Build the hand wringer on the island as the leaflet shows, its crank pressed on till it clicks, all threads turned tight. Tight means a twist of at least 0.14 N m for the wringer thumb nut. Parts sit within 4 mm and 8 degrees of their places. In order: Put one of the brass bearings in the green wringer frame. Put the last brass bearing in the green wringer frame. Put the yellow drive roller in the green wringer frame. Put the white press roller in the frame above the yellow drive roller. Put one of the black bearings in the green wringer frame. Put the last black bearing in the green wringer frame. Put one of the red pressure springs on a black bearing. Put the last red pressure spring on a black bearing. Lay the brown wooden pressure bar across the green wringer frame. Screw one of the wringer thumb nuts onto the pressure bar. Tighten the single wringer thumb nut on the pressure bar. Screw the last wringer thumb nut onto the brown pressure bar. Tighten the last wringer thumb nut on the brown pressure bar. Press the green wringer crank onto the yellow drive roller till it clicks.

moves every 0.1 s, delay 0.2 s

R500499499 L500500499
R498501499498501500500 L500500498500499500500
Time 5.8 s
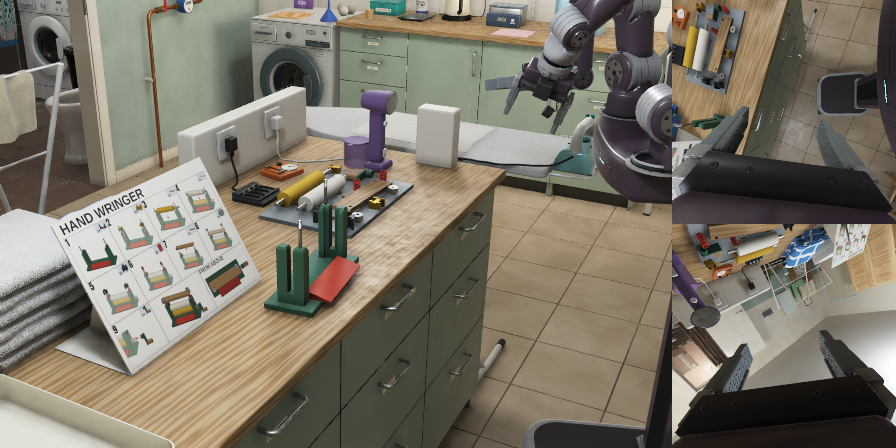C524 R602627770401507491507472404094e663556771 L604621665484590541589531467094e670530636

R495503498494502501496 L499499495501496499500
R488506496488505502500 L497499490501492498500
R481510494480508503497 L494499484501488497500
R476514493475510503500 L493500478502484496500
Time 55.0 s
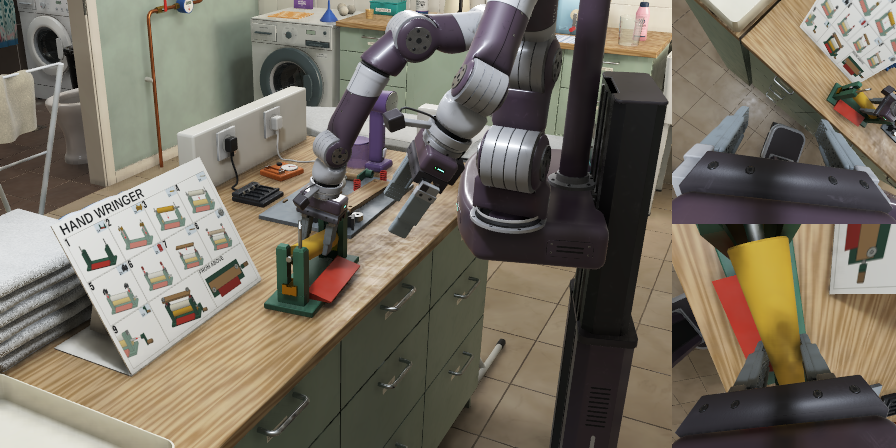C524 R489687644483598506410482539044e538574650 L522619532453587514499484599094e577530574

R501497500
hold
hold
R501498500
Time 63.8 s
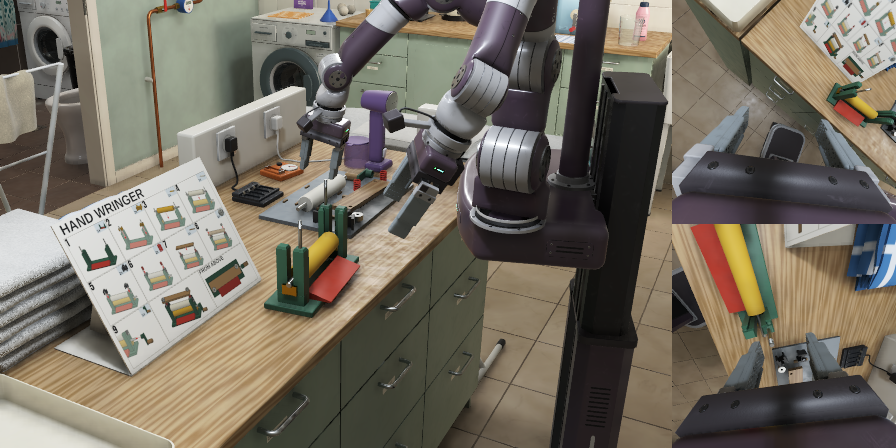C524 R491651673483598513410479538061e555552664 L522619532453587514499484599094e577530573

R504522554
R504525554501502502500
R503526554
R503526554500502502500
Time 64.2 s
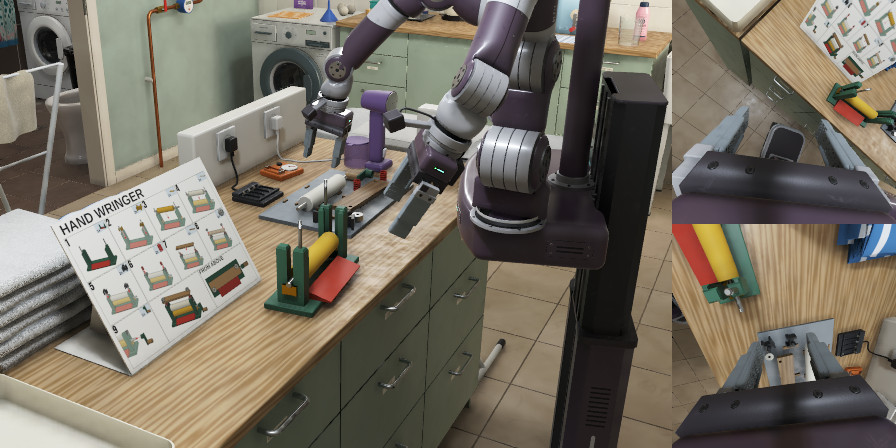C524 R492655696481597512411478540061e553554674 L522619532453587514499484599094e577530573

R504526554500502502500
R504527555501501502500
R504527555501501503503
R504527554500502503500
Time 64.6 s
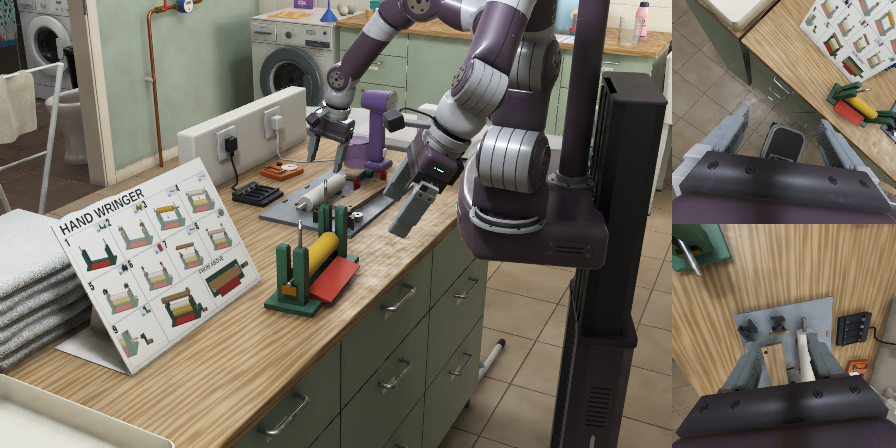C524 R493666719479597512413476542061e549562688 L522619532453587514499484599094e577530573

R504526553
R504524550501501502500
R503521544501502502500
R503515531501502502500
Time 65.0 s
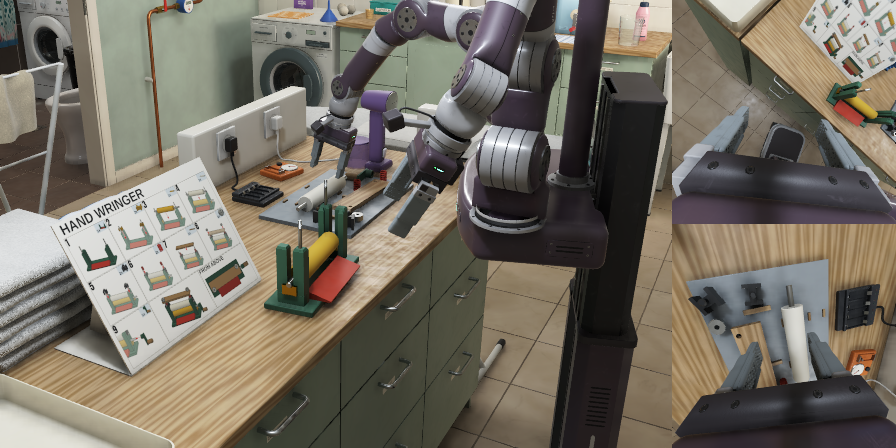C524 R494678742477597511414474544064e546575703 L522619532453587514499484599094e577530573

R502509519
R501503509
hold
hold
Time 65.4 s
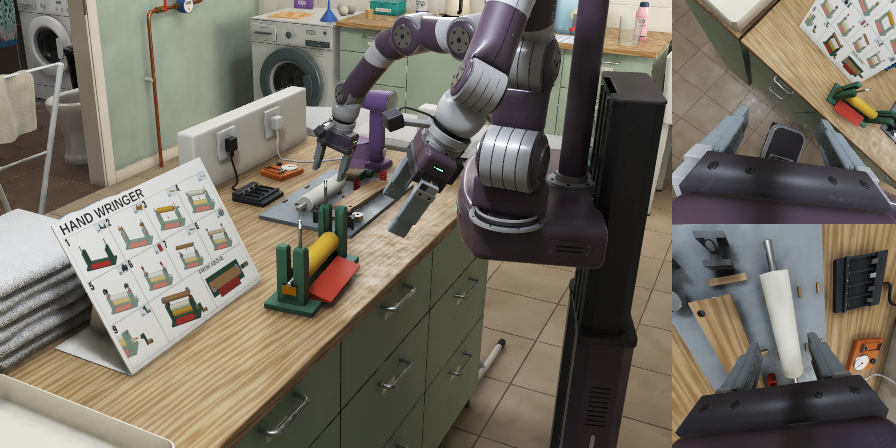C524 R495685757475596512415472545064e547585712 L522619532453587514499484599094e577530574

R501499499
hold
hold
hold
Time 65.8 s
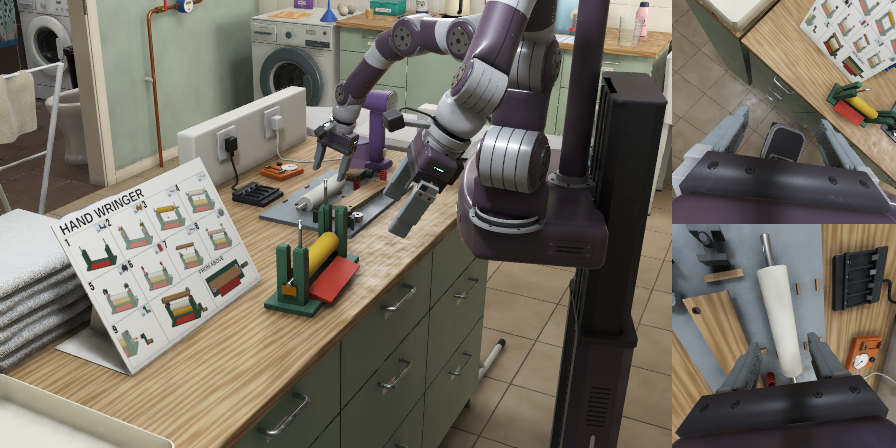C524 R495685757475596513415472545064e547585712 L522619532453587514499484599094e577530574

hold
R500499499
R500499498
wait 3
R501503501
R500508503
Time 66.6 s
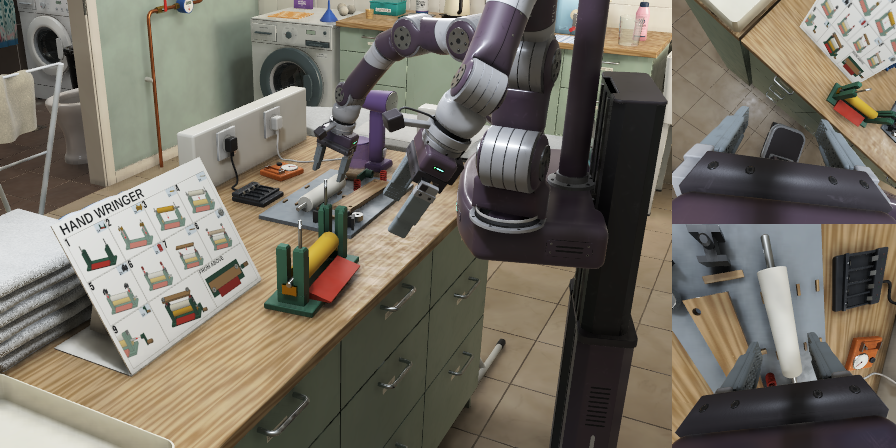C524 R495685757475596513415472545064e547585712 L522619532453587514499484599094e577530574

R498515505
R496521506
R495524505
R495524504
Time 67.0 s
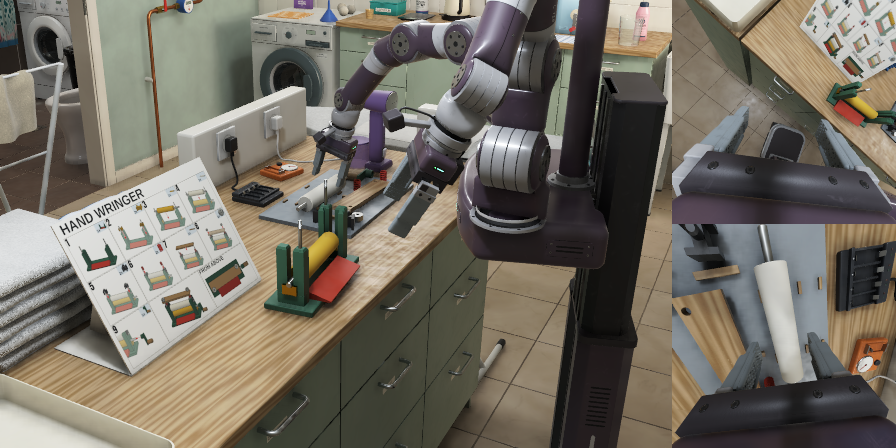C524 R494690759475596513415472545064e546589713 L522619532453587514499484599094e577530574

R496519502
R498512501
R499505500
hold
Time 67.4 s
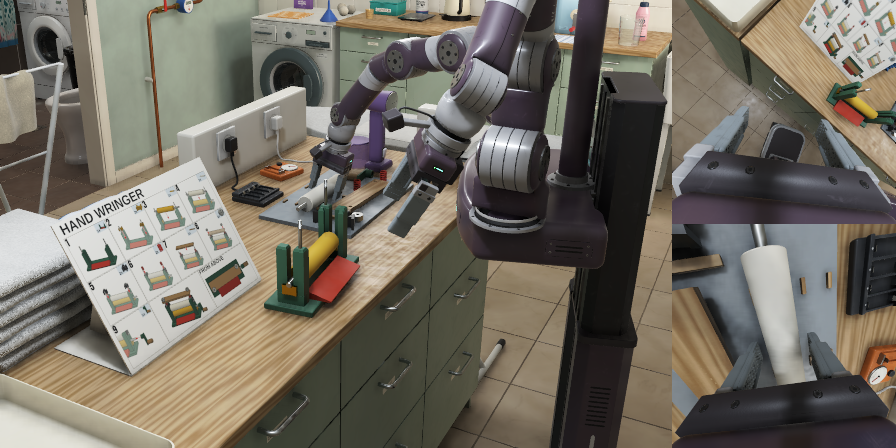C524 R492700761475596512415472545064e543599715 L522619532453587514499484599094e577530574

hold
R501499499500500500460
R501499499500500500460
R500499499500500500460
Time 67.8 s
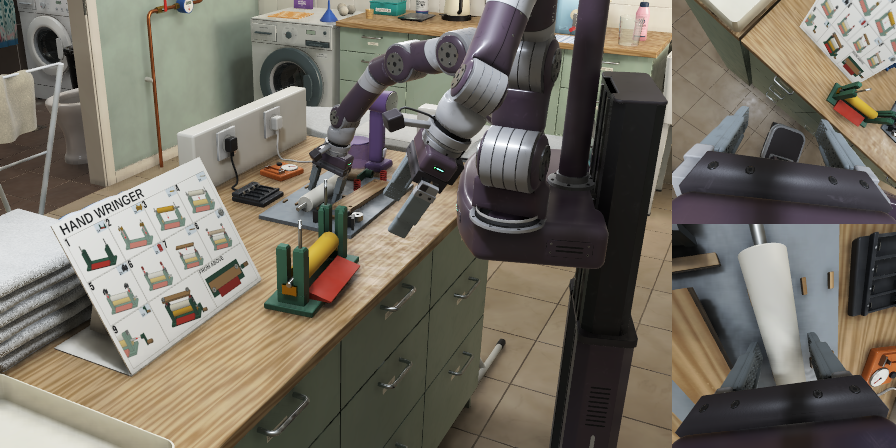C524 R492701761475596513415472545062e543601716 L522619532453587514499484599094e577530574

R501499499500500500490
R501499499500500500490
R501499499500500500490
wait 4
R501493500
R500486500
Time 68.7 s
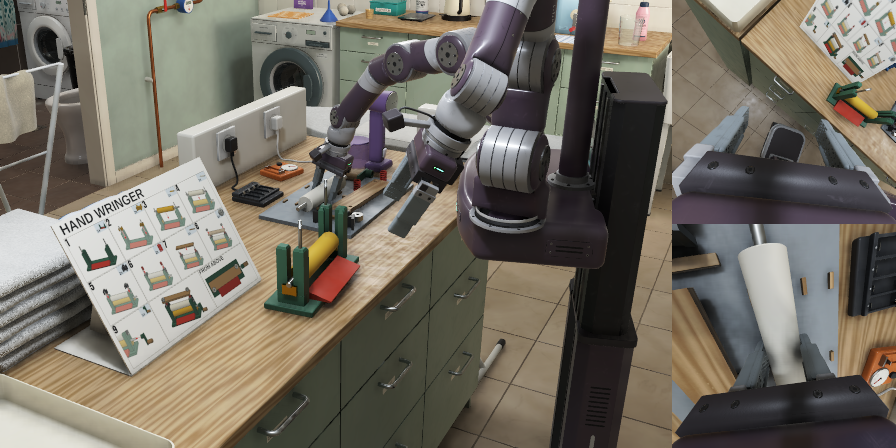C524 R492701761475596513415472545043e543601715 L522619532453587514499484599094e577530574

R499473500
R501463497
R501457493
R500456486
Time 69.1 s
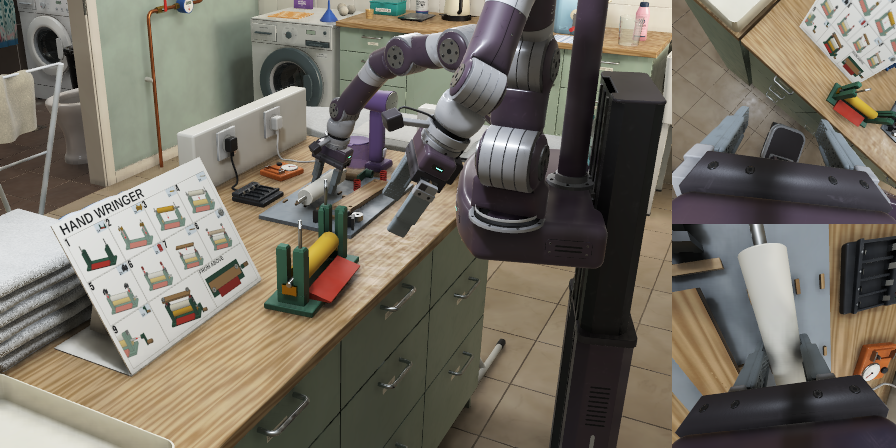C524 R492694761475596513415472545043e544597715 L522619532453587513499484599094e577530574

R500457474500499500500
R499458463
R499457456500498500500
R499457453
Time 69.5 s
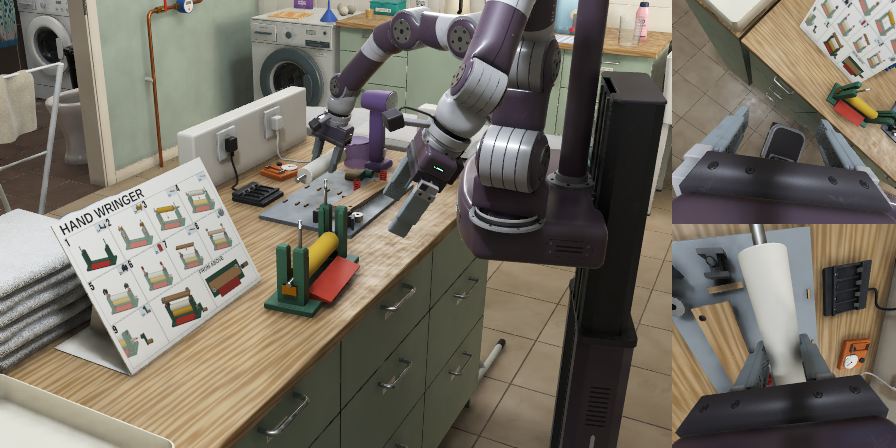C524 R492677753475596513415472544043e546581709 L522619532453587513499484599094e577530574

R500457452499498500500
R500456451
R500456451499498500500
R499457452e517474467
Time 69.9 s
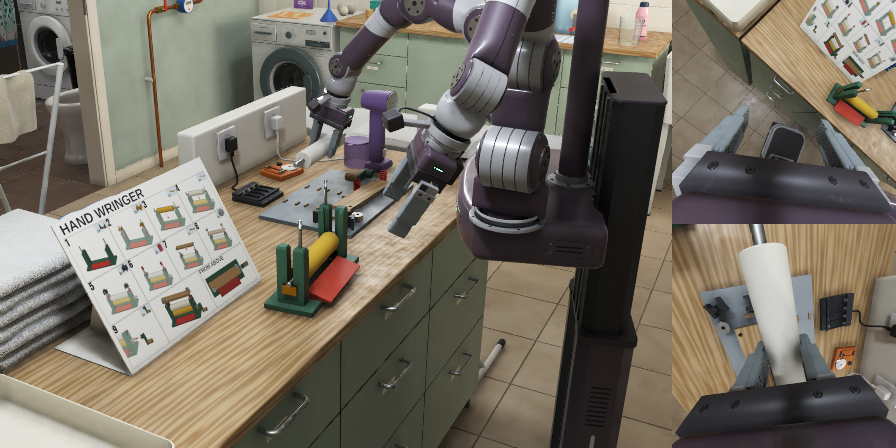C524 R491660733474596513414471542043e550564696 L522619532453587513499484599094e577530574

R499458452e518477469
R499459451500498500500e518478471
R499465449e517482473
R500474446499498500500
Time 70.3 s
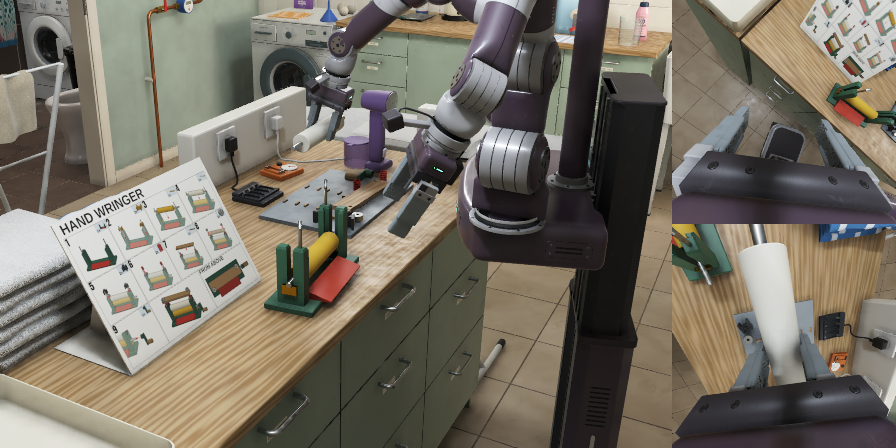C524 R491642712474596512413471541043e557552681 L522619532453587513499484599094e577530574

R500484443
R499491440499498500500
R499496438
R499500438499498500500
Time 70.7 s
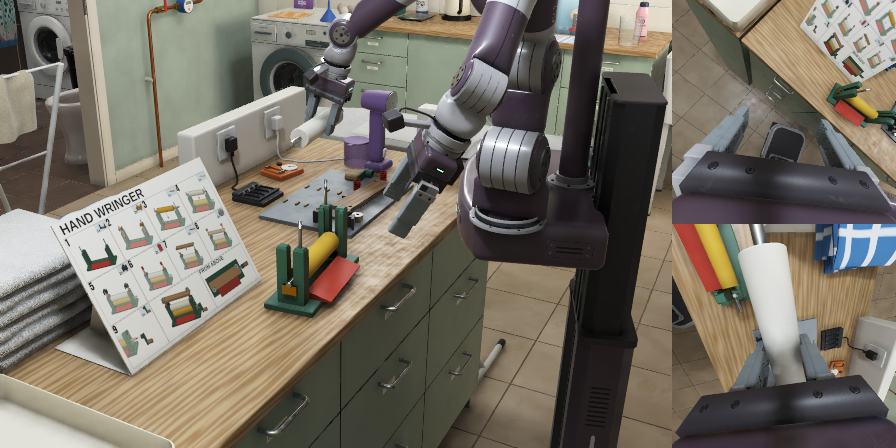C524 R490634689474596512412472539043e564545670 L522619532453587514499484599094e577530574

R499507441499498501500
R500516444499498501500
R500526450
R500535456499498500500
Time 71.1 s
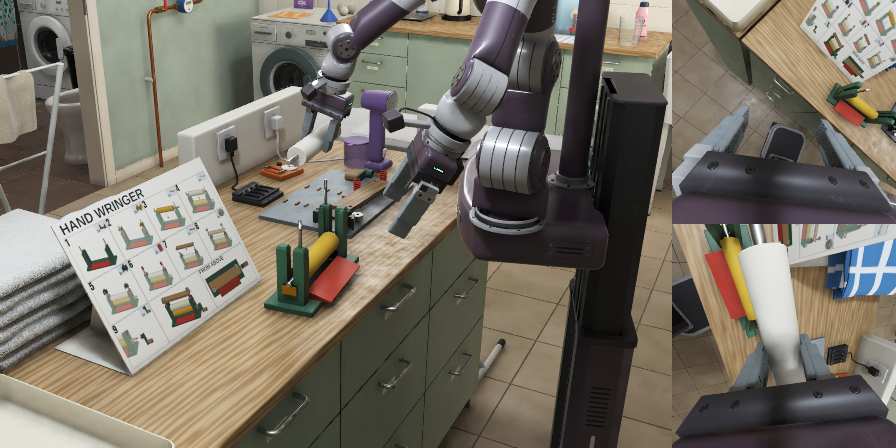C524 R489636663474596511411472537043e564545661 L522619532453587514499484599094e577530574

R500540467
R501542477
R501539487
R502534495
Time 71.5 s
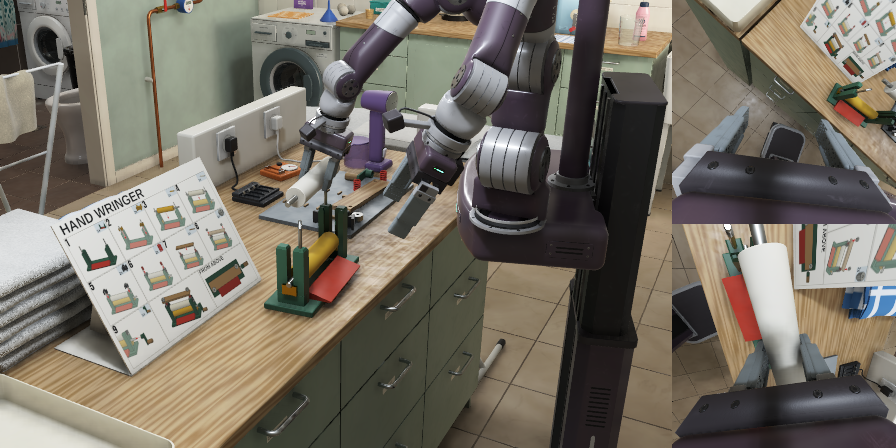C524 R489653646474596510411472535043e556552654 L522619532453587514499484599094e577530574

R502525499
R502515500
hold
R502499500
